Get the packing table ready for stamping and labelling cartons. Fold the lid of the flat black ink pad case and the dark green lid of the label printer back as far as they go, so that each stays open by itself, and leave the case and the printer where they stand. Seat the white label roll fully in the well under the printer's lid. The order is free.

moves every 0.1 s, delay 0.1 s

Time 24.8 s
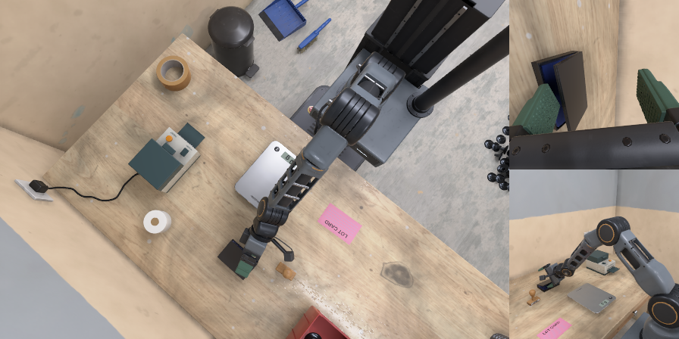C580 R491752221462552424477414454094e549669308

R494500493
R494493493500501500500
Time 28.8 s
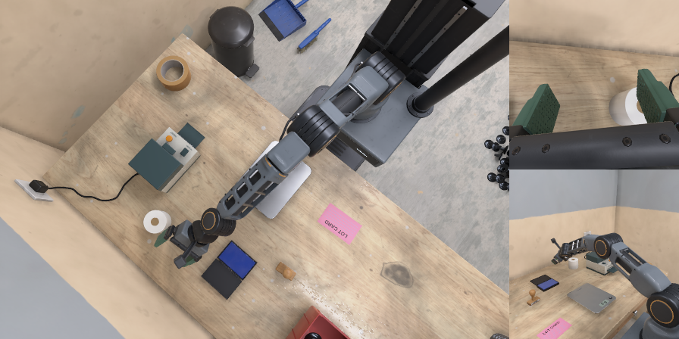C580 R434742234425553460437459566094e532689306

R474504529484524488500
R475506528484522489500
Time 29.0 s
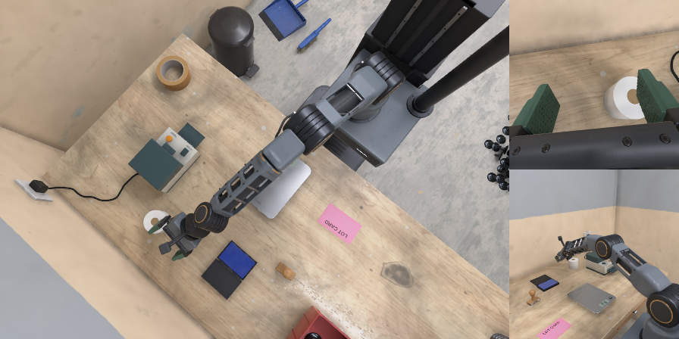C580 R429743239424555466444471577094e530691307

R477507525485520491500
R480507521487517492500
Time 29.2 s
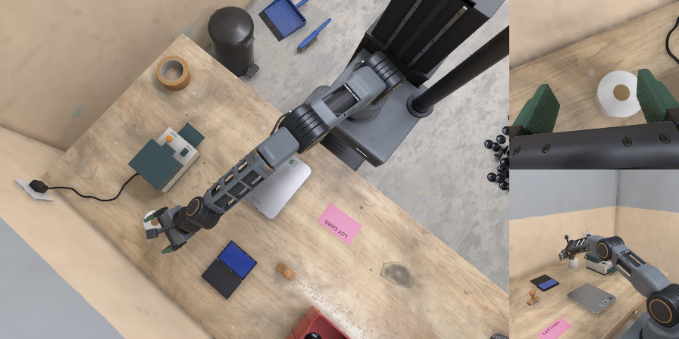C580 R424744245423557471456485588094e528693308

R487507514491511494500
R493505508494507497500
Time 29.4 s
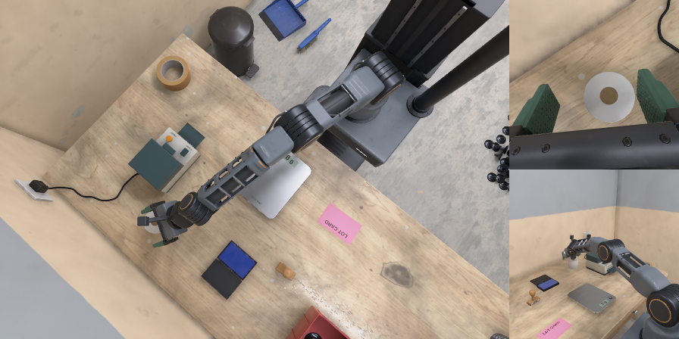C580 R420746249424559475466496594094e525697309

hold
R499501501500501499500
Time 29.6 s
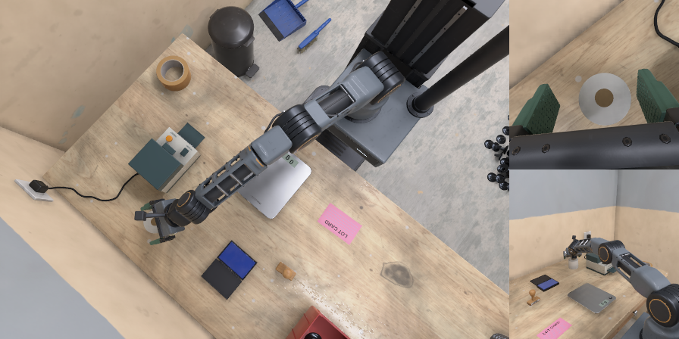C580 R419747250424560476470500595094e524699310

hold
hold
